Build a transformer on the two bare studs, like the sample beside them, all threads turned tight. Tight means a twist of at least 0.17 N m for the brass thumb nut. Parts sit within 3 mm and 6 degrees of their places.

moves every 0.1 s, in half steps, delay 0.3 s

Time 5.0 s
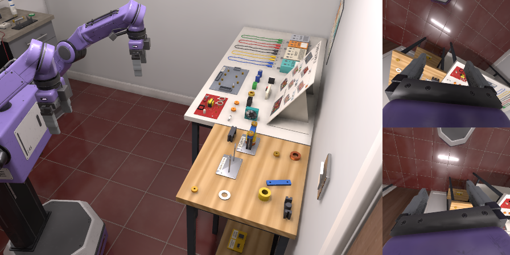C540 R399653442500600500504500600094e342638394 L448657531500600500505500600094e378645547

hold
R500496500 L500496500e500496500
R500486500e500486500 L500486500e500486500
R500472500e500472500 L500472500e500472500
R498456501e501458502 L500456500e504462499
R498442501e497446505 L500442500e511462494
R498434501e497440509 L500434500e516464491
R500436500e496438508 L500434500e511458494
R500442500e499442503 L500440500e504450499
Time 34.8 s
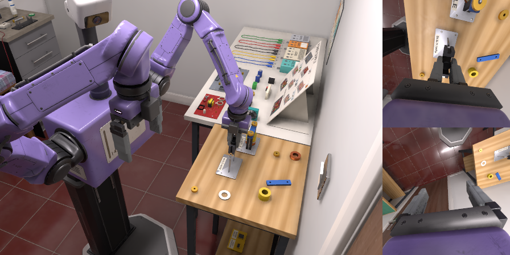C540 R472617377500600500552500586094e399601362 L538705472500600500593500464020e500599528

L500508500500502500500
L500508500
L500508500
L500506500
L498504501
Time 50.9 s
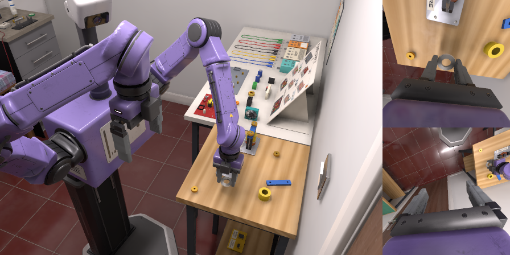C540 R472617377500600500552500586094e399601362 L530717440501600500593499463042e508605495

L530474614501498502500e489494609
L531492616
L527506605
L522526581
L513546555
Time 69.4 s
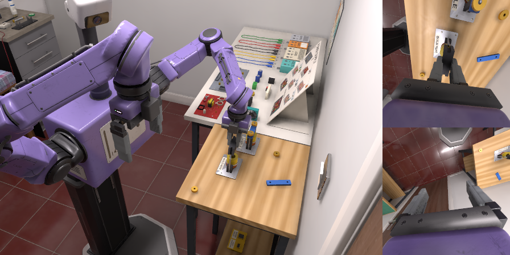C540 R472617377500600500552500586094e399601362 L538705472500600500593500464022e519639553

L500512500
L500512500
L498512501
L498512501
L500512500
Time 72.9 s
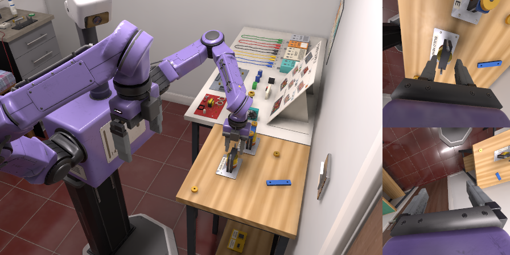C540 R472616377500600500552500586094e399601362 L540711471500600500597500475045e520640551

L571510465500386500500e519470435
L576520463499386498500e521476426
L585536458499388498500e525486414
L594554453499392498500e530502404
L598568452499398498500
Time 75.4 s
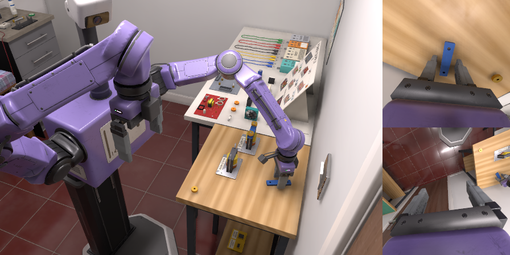C540 R472617377500600500552500586094e399601362 L581735451500600500497500600045e533641508

L500500500500500500460
L500500500500500500460
L498500501500500500460
L498498501500500500490
L498498501500500500490
L498484501500506500490
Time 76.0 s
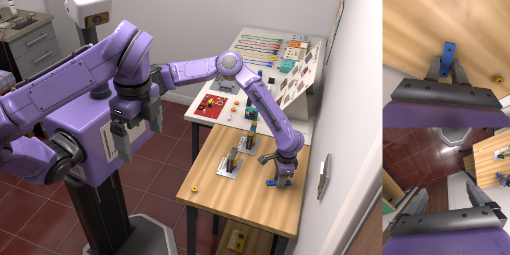C540 R472617377500600500552500586094e399601362 L581736451500600500497500600021e533642508

L494466502500516500500
L489434506500530500500
L483408507501542502500e487462540
L473390513501558502500e483458552
L464386518503572501500e480460561
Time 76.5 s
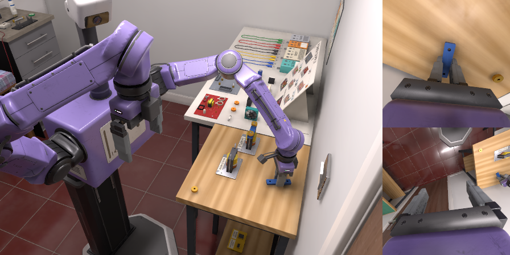C540 R472617377500600500552500586094e399601362 L581734451500600500501500600021e533640509

L451400524500586500500e480466567
L442420529503596501500e481480571
L433448532501602502500
L429466533503606501500
L426482536501606502500
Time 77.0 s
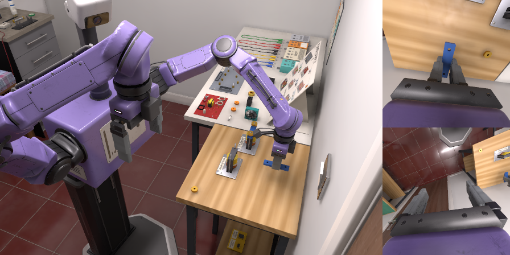C540 R472617377500600500552500586094e399601362 L575712454501600500543500590021e529631520

L424492537503606501500e485524570
L422498538501606502500
L422502538501606502500
L419506541501596502500
L415512542500582500500
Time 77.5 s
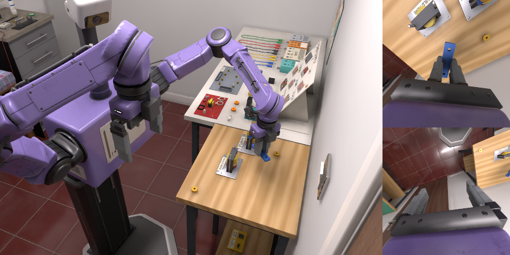C540 R472617377500600500552500586094e399601362 L560704461500600500594500534021e525632536

L424516537500556500500
L440518528501532502500
L464518518503512501500
L482516508
hold
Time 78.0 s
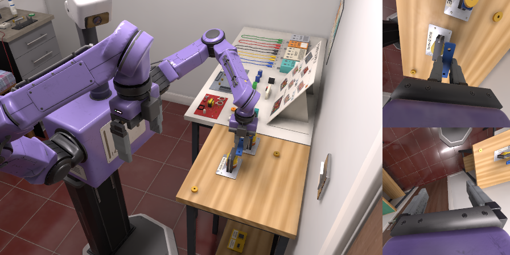C540 R472617377500600500552500586094e399601362 L543706470501600499595499468021e521639550

hold
hold
hold
L501502502
L503504501
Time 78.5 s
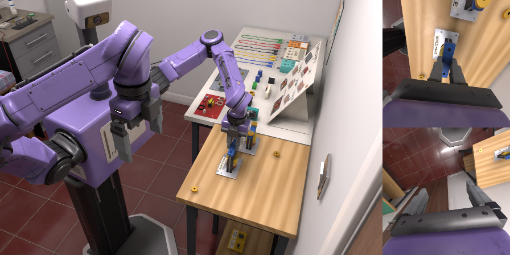C540 R472617377500600500552500586094e399601362 L538709472500600500593500463021e520641553

L503508501
L501512502
L501514502
L498514501e503510501
L500512500e503514503
L500514500e504510499
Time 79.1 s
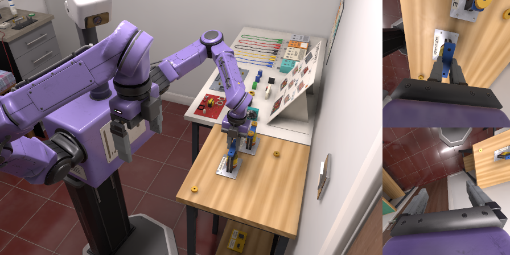C540 R472617377500600500552500586094e399601362 L538709472500600500593500463021e520641553

L500514500
L500514500
L500512500
L500512500
L500514500
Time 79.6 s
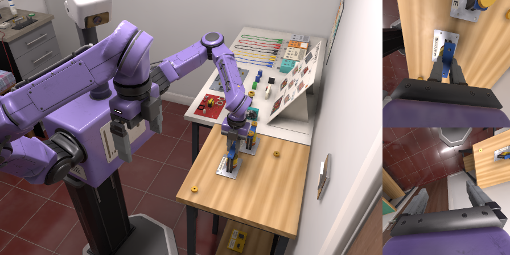C540 R472617377500600500552500586094e399601362 L538713472500600500593500464021e520643553

L498514501
L500510500
hold
hold
hold
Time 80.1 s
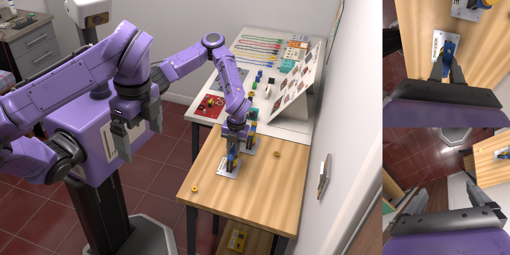C540 R472617377500600500552500586094e399601362 L538716472500600500593500464021e521644552

L500500500500500500511
hold
hold
hold
L497492499
L497476499500498500500
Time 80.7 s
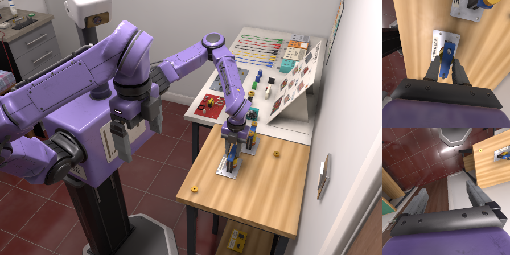C540 R472617377500600500552500586094e399601362 L538716472500600500593500463032e521644552

L491458492500490500515
L480448483500476500500
L461452469500458500500
L439468452500436500500
L421490437500418500500e516444438
L410512428500412500500
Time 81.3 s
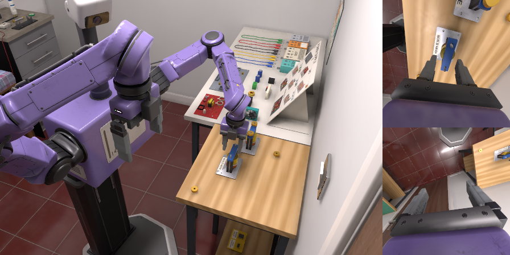C540 R472617377500600500552500586094e399601362 L536710471500600500596500471047e520642552

L406530423498416501500
L407548425498426501500
L412558427498438501500e517462381
L415564433499446503500e515476377
L424560440499454503500e510488386
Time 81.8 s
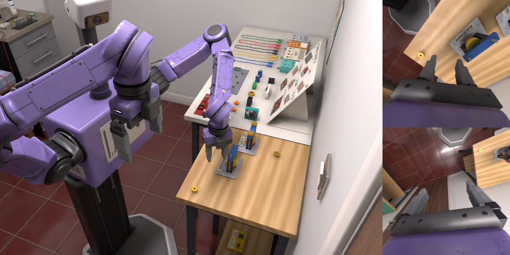C540 R472617377500600500552500586094e399601362 L521709458501600501597499524047e523629538

L441548454498464501500e504492406
L460534467498476501500
L477518482
hold
hold
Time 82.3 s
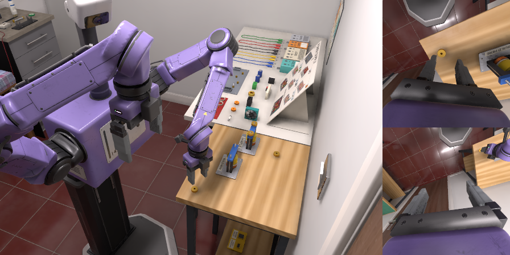C540 R472617377500600500552500586094e399601362 L503722444500600501579499562047e526623512

hold
hold
L500512500
L500528500
L501546502
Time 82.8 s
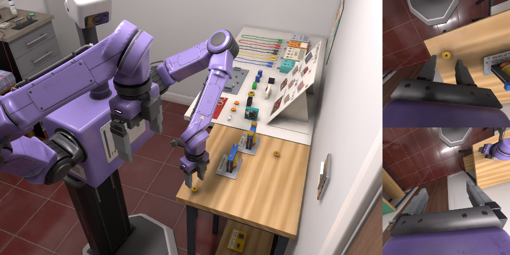C540 R472617377500600500552500586094e399601362 L501723442500600500577500564047e526623508

L501552502
L501550502e512528479
L500540500
L500526500
hold
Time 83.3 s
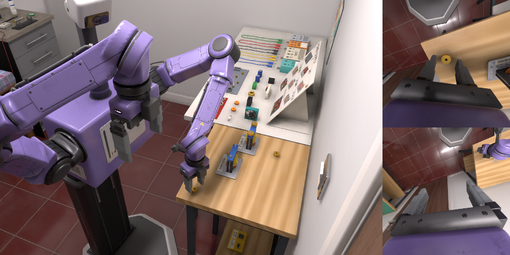C540 R472617377500600500552500586094e399601362 L501731442500600500577500564047e527625505

hold
hold
L500500500500500500460
L500500500500500500460
L500500500500500500460
L500500500500500500490
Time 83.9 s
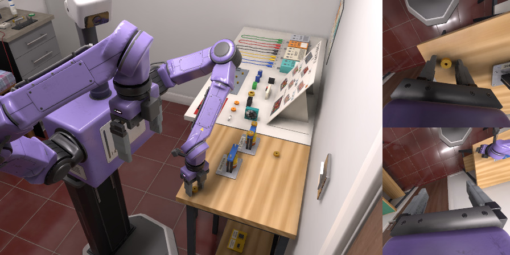C540 R472617377500600500552500586094e399601362 L501735442500600500577500564047e528629503

L500496500500500500490
L503480501500494500490
L506458504500484500500
L511426507500472500500e481458546
L514400510500462500500e473448559
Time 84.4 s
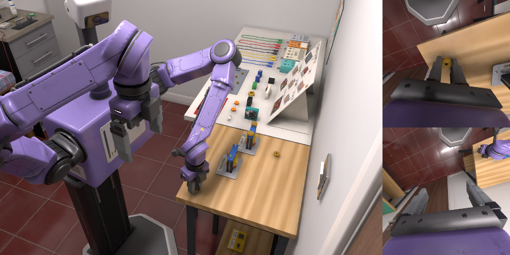C540 R472617377500600500552500586094e399601362 L501735442500600500577500564023e528629503

L519384515500450500500e464442570
L527384519500438500500e458442572
L542404526500422500500e455450571
L555426535500408500500e458460566
L566454542500396500500e462470558
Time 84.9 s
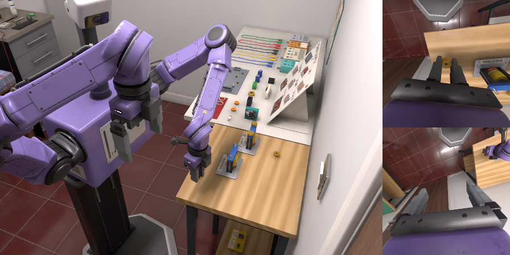C540 R472617377500600500552500586094e399601362 L504717444500600500558500582023e524620512

L569474545500392500500e467476548
L572490546502392499500e469480535
L574496548502394499500e471482528
L577506551502404499500e476488524
L580512552500416500500e486496523
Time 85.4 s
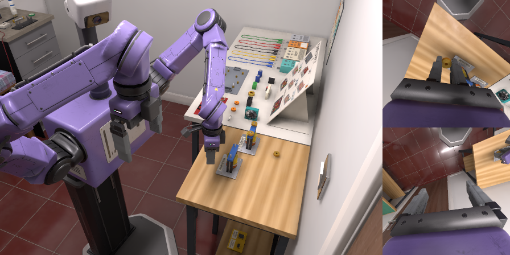C540 R472617377500600500552500586094e399601362 L516704452500600499490501600023e515611527

L569518545500444500500e496504520
L555518535e505510515
L531516519502492499500
L513512508
hold
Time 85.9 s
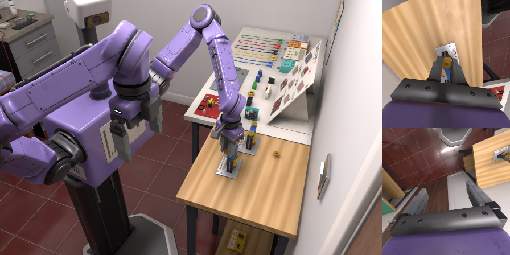C540 R472617377500600500552500586094e399601362 L532706463500600499434500575023e511610533

hold
L500500500
hold
hold
hold
L500502500
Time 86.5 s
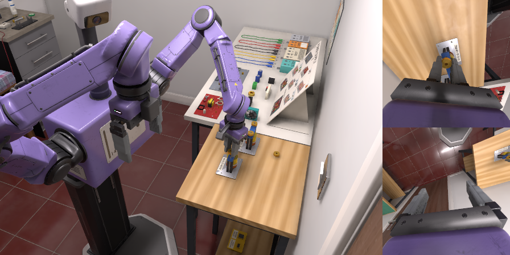C540 R472617377500600500552500586094e399601362 L535708465500600500433500574023e512611533

L500504500
L500508500
L500510500
L500512500
L500512500
L500514500
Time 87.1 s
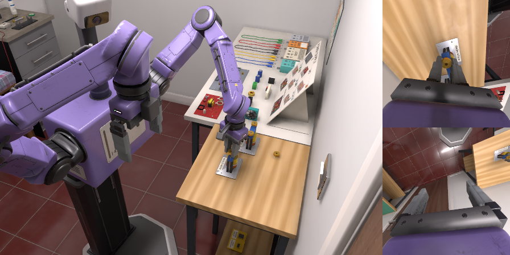C540 R472617377500600500552500586094e399601362 L535709465500600500433500574023e512611533

L500514500
L500514500
L500512500
hold
hold
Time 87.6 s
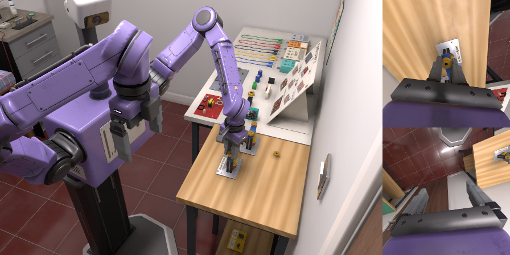C540 R472617377500600500552500586094e399601362 L535712465500600500433500574023e513611532

hold
hold
L500502500500544500500e512524519
L500502500500588500500
L500502500498622501500e527554540
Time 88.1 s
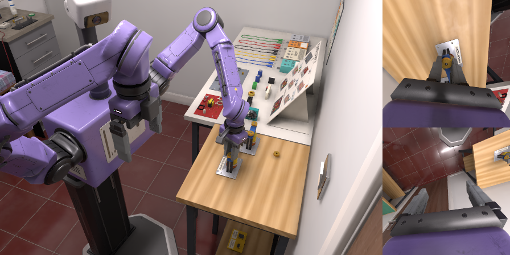C540 R472617377500600500552500586094e399601362 L535713465500600500433500574023e514612531

L500502500498630501500
L499502498500632500500e526554534
L499502498500634500500
L499502498500634500500
L500502500500634500500e516546522
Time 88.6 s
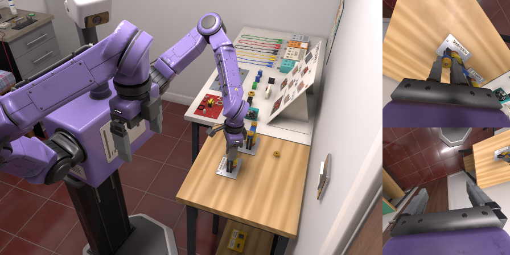C540 R472617377500600500552500586094e399601362 L535713465500600500495500600024e517619537

L500502500500632500500
L500502500500632500500
L500502500500632500500e509536516
L500502500500634500500
L500502500500634500500e509538514
